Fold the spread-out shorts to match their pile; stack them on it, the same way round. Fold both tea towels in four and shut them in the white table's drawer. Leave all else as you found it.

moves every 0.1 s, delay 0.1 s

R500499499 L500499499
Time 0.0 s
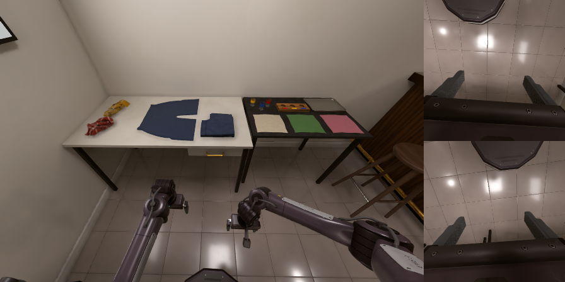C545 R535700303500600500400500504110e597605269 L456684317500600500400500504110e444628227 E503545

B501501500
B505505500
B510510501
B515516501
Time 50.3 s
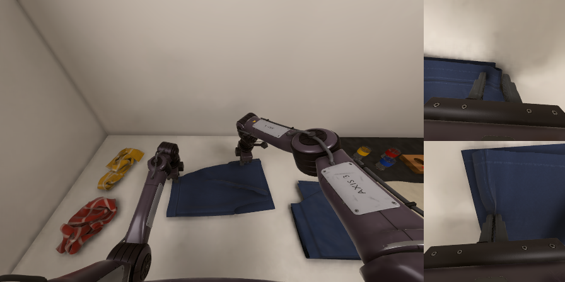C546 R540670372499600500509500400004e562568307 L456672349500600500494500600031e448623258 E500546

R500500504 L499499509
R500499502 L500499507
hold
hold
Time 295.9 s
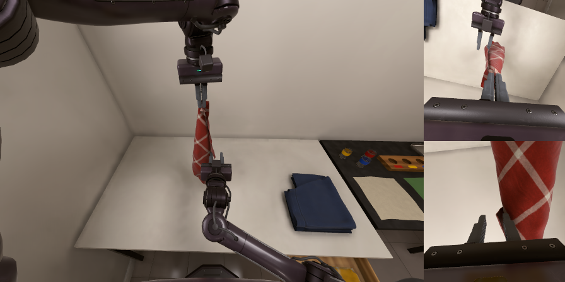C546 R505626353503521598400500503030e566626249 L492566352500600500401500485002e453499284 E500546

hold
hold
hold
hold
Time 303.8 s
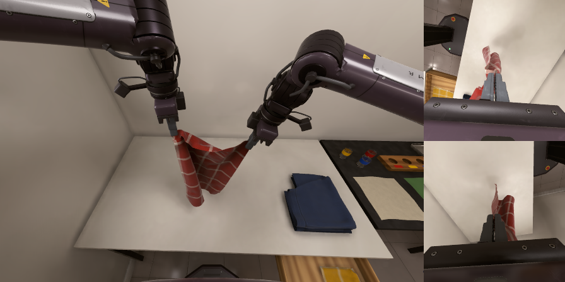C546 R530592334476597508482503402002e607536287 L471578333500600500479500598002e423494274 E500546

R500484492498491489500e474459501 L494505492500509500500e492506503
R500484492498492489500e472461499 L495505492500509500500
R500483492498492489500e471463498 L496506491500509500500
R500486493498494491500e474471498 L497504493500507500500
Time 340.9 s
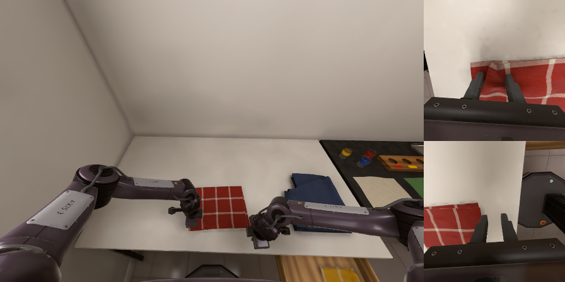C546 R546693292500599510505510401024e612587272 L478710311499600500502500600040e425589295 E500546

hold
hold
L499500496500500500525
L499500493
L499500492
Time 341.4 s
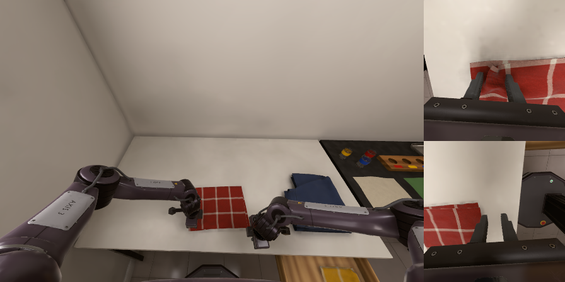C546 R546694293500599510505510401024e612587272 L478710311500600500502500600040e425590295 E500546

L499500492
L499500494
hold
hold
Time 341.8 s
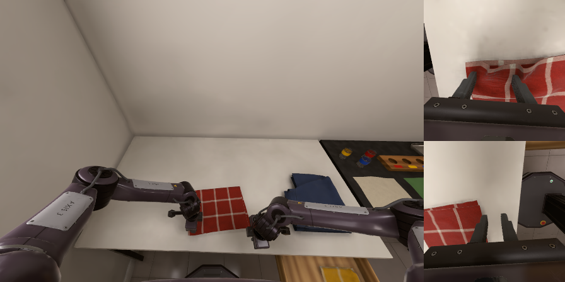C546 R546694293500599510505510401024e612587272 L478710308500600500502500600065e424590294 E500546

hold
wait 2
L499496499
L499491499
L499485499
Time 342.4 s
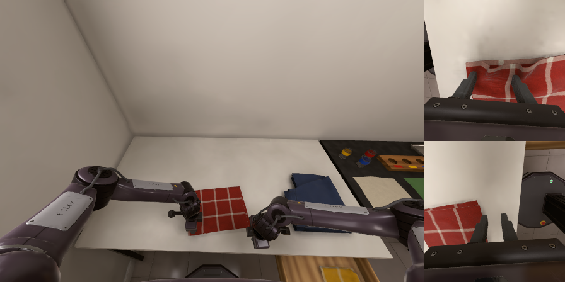C546 R546694292500599510505510401024e612587272 L478710308499600500502500600065e424590294 E500546

L500482498e495489505
L501481497e496488505
L502480497
L503480497
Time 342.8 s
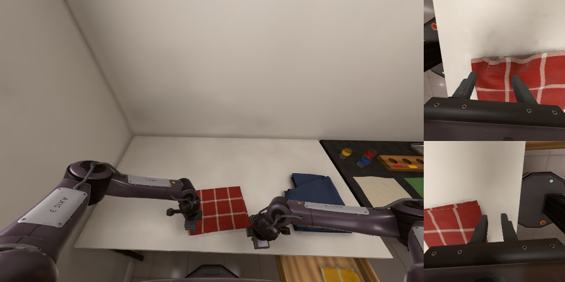C546 R546693292500599510505510401024e612587272 L478703307500600500502500600065e421586296 E500546

L504481497
L504485497
L504489498
hold
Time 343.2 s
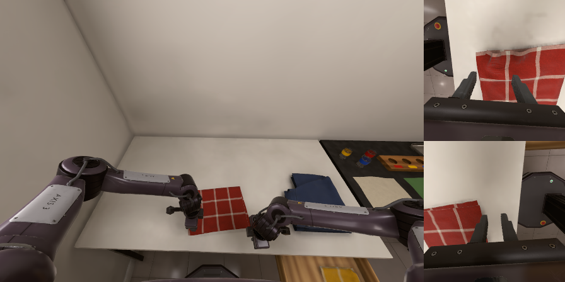C546 R546694292500599510505510401024e612587272 L480695306500600500502500600065e420583297 E500546

hold
hold
hold
R500497506500497500536 L500497498500503500495
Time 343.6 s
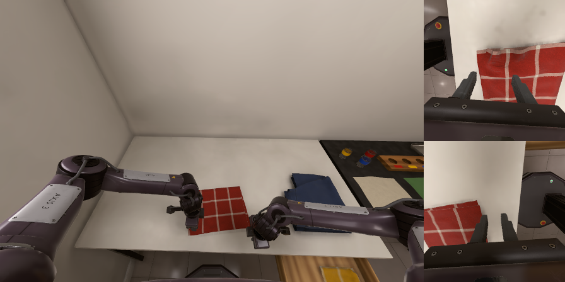C546 R546694292500599510505510401024e612587272 L481694306499600500502500600065e420582297 E500546

R500494514500493500500 L501495498500506500500
R499491523499488499500 L503494499500509500500
R497490528498485499500 L503493499500511500500
R496489531498484499500 L504491499500512500500
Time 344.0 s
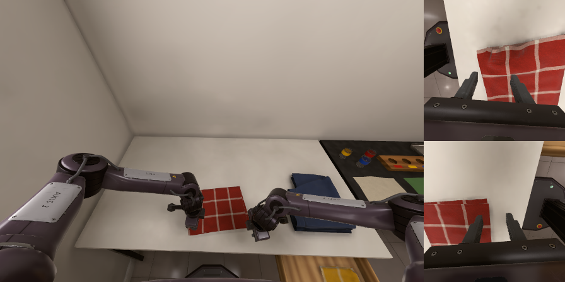C546 R546691298499600509515509402042e611585275 L482692306499600500510500599060e420581298 E500546

R495488529498483499500 L505491498500512500500
R494488527498483499500 L505491498500512500500
R493488526499484499500 L505491499500512500500e506490506
R493488525499484499500 L506490498500513500500
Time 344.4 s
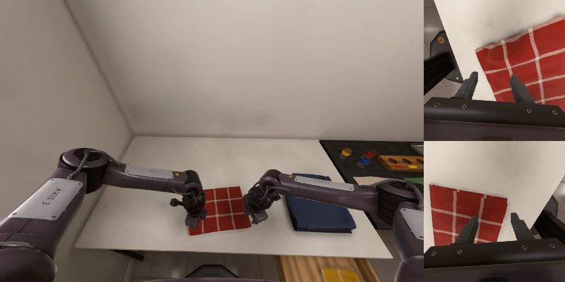C546 R543686313498600505543506410060e606583282 L484688306499600500531500595060e422578299 E500546

R492489524498483499500e483491520 L507490498500513500500
R491489523498483499500 L507491499500512500500
R490489522499484499500 L507490499500512499500
R489489520499484499500 L508490498500512499500
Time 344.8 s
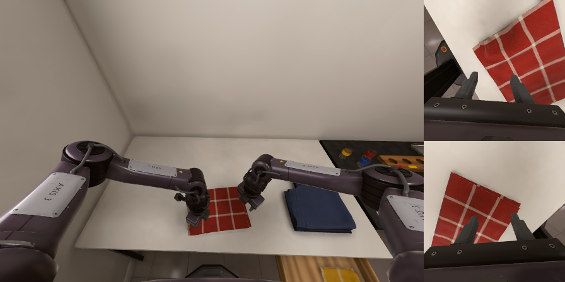C546 R540682324499600502564503423060e600579289 L487684305499600500548500587060e425574301 E500546

R489489518498484499500 L508490498500512500500
R489489517499484499500 L508489499500513500500
R489489516500484499500 L508489499500514500500
R486490515500483499500 L509489499500515500500
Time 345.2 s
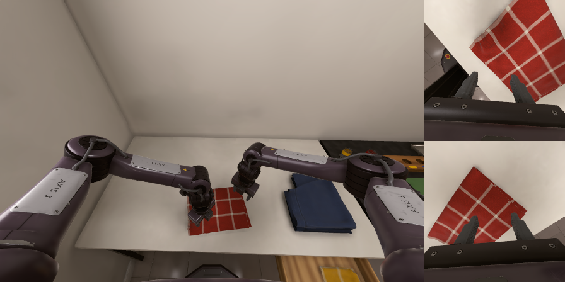C546 R535677332500600500581500441060e593577295 L491679305500600500565500576060e428571303 E500546

R483490515500483500500 L510489499500516500500
R480489514500484500500 L511489498500516500500
R479489514500484500500 L512489498500516500500
R476490513500483500500 L512489499500516500500
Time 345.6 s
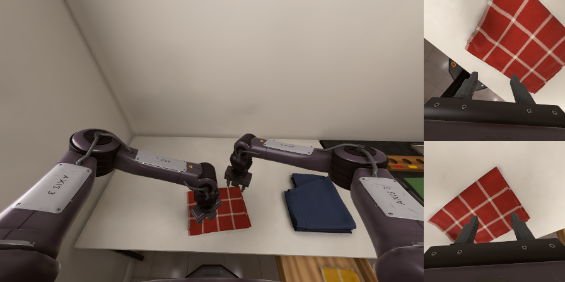C546 R529673338500600500592500461060e584574300 L495675305500600500579500561060e432568305 E500546

R474490513500483500500 L512488500500516500500e514488504
R473490512501484500500 L514488499500516500500
R471489511501484500500 L514488499500516500500
R470490509500484500500 L515487499500516500500
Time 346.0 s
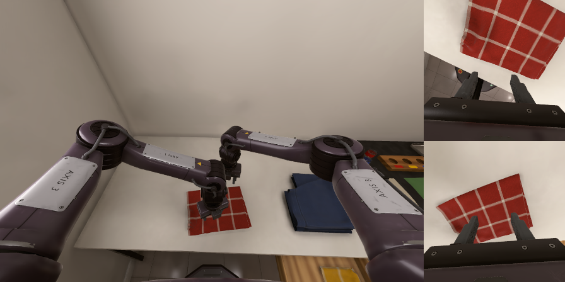C546 R518669344500600500599500486060e573571304 L501670305499600500592501539060e438563306 E500546

R470490508500484500500 L515487499500516500500
R475492505500487500500 L512490499500513500500
R482494503500491500500 L508493499500509500500
R491497501501495500500 L504496499
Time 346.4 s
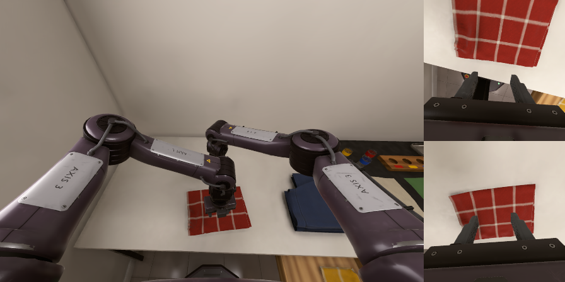C546 R504665348500600499599500510060e560568307 L508665305499600500599501516060e444559307 E500546

R497498499
hold
hold
hold
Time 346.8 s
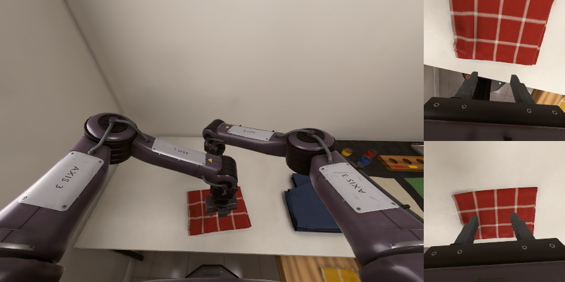C546 R503664349500600500599500513060e557568307 L508664305499600500599501514060e445558307 E500546

hold
hold
hold
R501499498
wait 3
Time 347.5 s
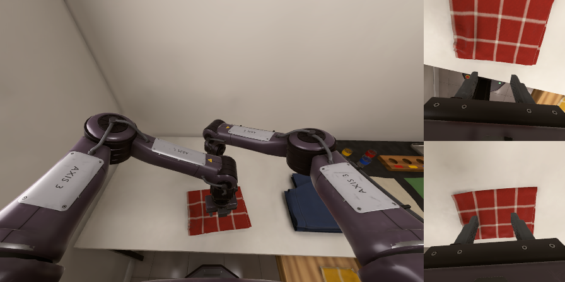C546 R503664349500600500599500513060e558568307 L508665305499600500599501514060e445559307 E500546

R500501498 L500501499
R500505498e494504500 L500505499e500505501
R500512499e494510500 L500512499e500511500
R500518499e495517500 L500518499e501517500
R500521499e495521500 L500522499e500521500
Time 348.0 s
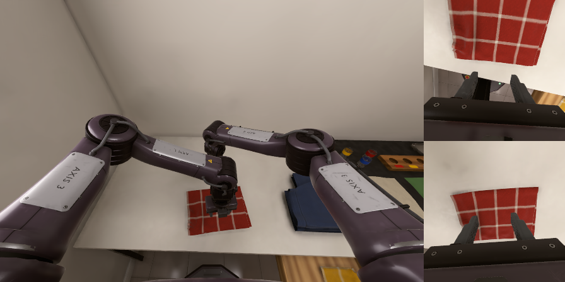C546 R503666349500600500599500513060e557568307 L509666305499600500599501514060e445559307 E500546

R500521499e495522500 L500522499e500521500
R500519498e496521500 L500519499e500519500
R500516498500500500500e497519500 L500516499e499517500
R500517498e497519500 L500517498e499518500
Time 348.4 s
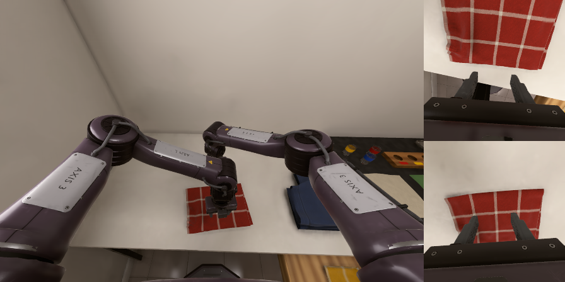C546 R503667349500600500599500513060e557569307 L509667305499600500599501514060e446560307 E500546

R500519498e496520500 L500519499e499520500
R500518499e496520500 L500518499e499519500
R500517499e497520500 L500518499e499519500
R500518499e497520500 L499519499e499519500
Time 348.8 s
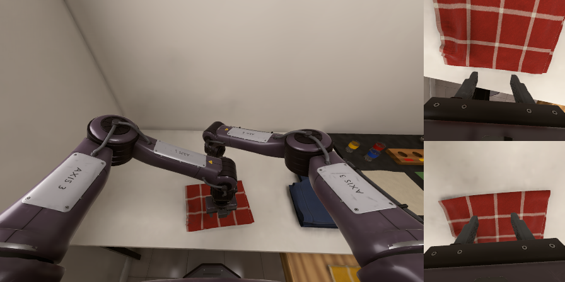C546 R503667349500600500599500513060e557568307 L509667305499600500599501514060e446560307 E500546

R500518499e497520500 L499518499e499520500
R500519499e497521500 L500519499e499521500
R500520498e497522500 L500520499e500521500
R500520498e497522500 L500520499e500521500
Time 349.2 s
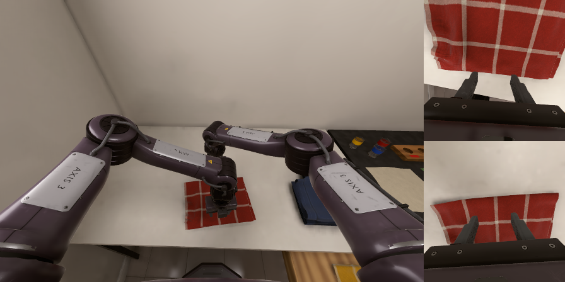C546 R503666349500600500599500513060e557568307 L509666305499600500599501514060e445559307 E500546

R500517499e498521500 L500517499e499519500
R500511499e499517500 L500512499e498515500
R500504498 L500505499
hold
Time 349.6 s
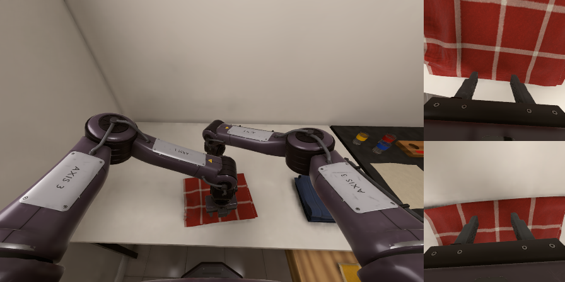C546 R503665349500600500599500513060e557568307 L509665305499600500599501514060e445559307 E500546

hold
hold
hold
R500503499 L500503499
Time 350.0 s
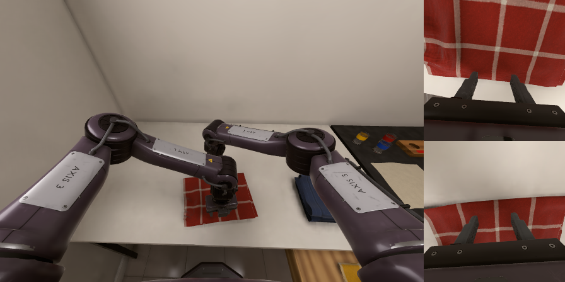C546 R503665349500600500599500513060e557568307 L509665306499600500599501514060e445559307 E500546

R501506499 L500506499
R501509499 L500509498501501499500
R500511500 L500511499
R500512500 L500512499
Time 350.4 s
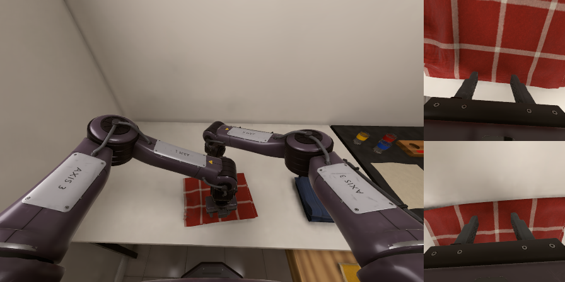C546 R503667349500600500599500513060e556569307 L509667305500600500599500513060e446560307 E500546

R500511499 L500512499
R501509499 L501510499
R501506499 L501506499
R500503499 L500503499
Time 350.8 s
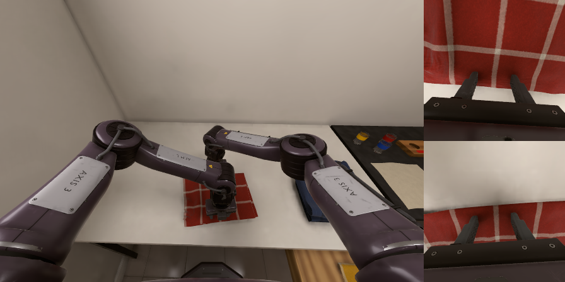C546 R503672349500600500599500513060e555572306 L509672305500600500599500513060e447563307 E500546

hold
hold
hold
R500501499500500500497 L500501499500500500497
L500501499500500500508
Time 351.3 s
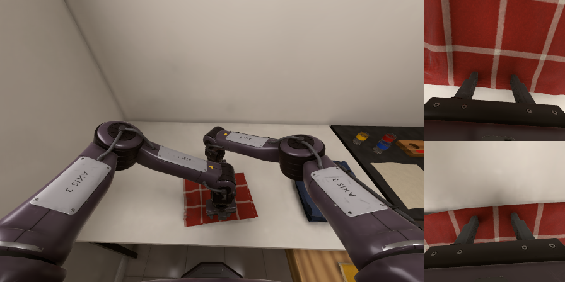C546 R503673350500600500599500513060e554572306 L509673306500600500599500513060e447564307 E500546

hold
R500501498500500500508
L500502499500500500497
R501501498500500500497
hold
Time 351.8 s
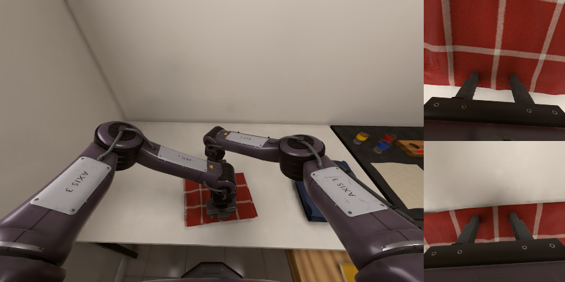C546 R503673350500600500599500513057e554572306 L509673306500600500599500513058e447564307 E500546

L499501499500500500508
R500501498500500500508 L499501499500500500497
R500501498500500500508
R500501498500500500497
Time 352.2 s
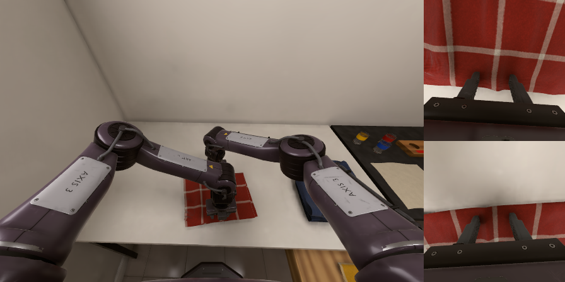C546 R503673349500600500599500513054e554572306 L509673306500600500599500513054e447564307 E500546

hold
L499502499500500500497
R501501499500500500497
L499501499500500500497
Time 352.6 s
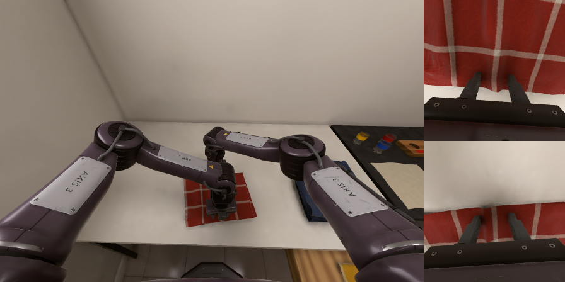C546 R503673349500600500599500513051e554572306 L509673306500600500599500513049e447564307 E500546

R501501498500500500497
L500502499500500500497
R500501499500500500497
L499501499500500500497
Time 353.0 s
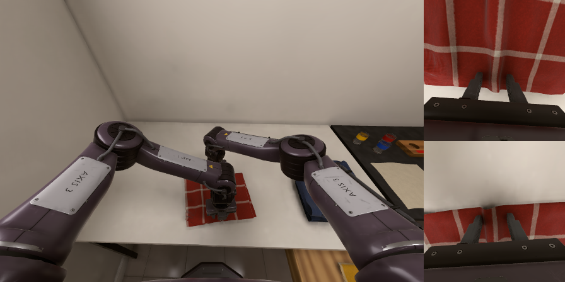C546 R503673349500600500599500514046e554572306 L509673306500600500599500513043e447564307 E500546

R501501498500501500497
L500502499500500500497
R500501498500500500497
L499501499501500500497
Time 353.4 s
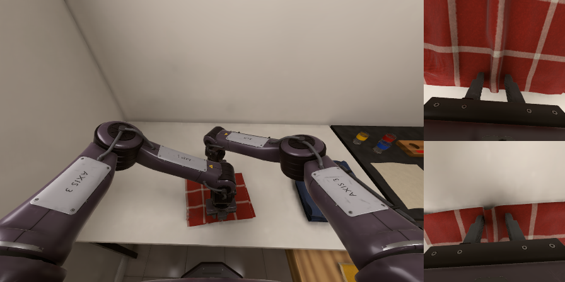C546 R503673350500600500599500513040e554572306 L509673306500600500599500513038e447564307 E500546

R501501498500500500497
L499502499500500500497
R500501499499500500497
L499501499500500500497
